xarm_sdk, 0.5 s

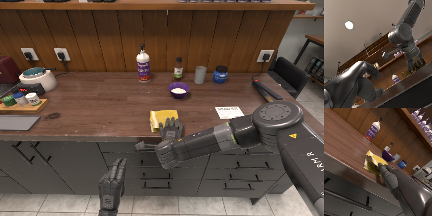R 535 -30 875, 35 -6 -93, 92 -14 36, 30, tips 56 104 74, 27 144 97, 4 153 102, -17 144 98, -40 123 85. L 386 143 906, 99 -12 -12, -12 1 -99, 30, tips 11 -28 124, 21 -75 126, 4 -73 126, -10 -43 56, -22 -42 51. Base. Head 0 39. Camera 83 1 1445, 77 0 -64, 0 -100 0
right.set_servo_cartesian([535.4, -29.5, 875.0, 159.1, 0.1, 81.4])
right.set_gripper_position(263)
right.move_thumb(55.8, 103.7, 74.0)
right.move_index(26.8, 143.7, 96.9)
right.move_middle(4.2, 153.0, 102.0)
right.move_ring(-17.5, 144.4, 97.8)
right.move_little(-40.2, 122.9, 85.0)
left.set_servo_cartesian([386.0, 142.6, 906.2, -96.9, 0.0, -96.9])
left.set_gripper_position(268)
left.move_thumb(11.1, -28.2, 124.0)
left.move_index(21.2, -74.5, 125.5)
left.move_middle(3.7, -72.6, 125.6)
left.move_ring(-10.0, -42.6, 55.7)
left.move_little(-22.1, -41.6, 50.8)
base.move(0.0, 0.0, 0.0)
head.move(-0.1, 39.1)

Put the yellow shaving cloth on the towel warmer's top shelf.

right.set_servo_cartesian([536.0, -33.9, 872.6, 159.1, 0.2, 83.1])
right.set_gripper_position(262)
right.move_index(26.8, 143.2, 96.8)
right.move_middle(4.2, 152.9, 102.4)
right.move_ring(-17.5, 144.9, 97.4)
right.move_little(-39.8, 122.6, 85.6)
left.set_servo_cartesian([386.0, 142.4, 906.2, -96.9, 0.0, -96.9])
left.set_gripper_position(271)
left.move_thumb(11.1, -28.1, 124.0)
left.move_index(21.2, -74.7, 125.5)
left.move_middle(3.6, -72.8, 125.7)
left.move_ring(-10.2, -42.3, 56.1)
left.move_little(-21.6, -41.4, 51.4)
base.move(0.1, 0.0, 0.0)
head.move(0.0, 39.0)
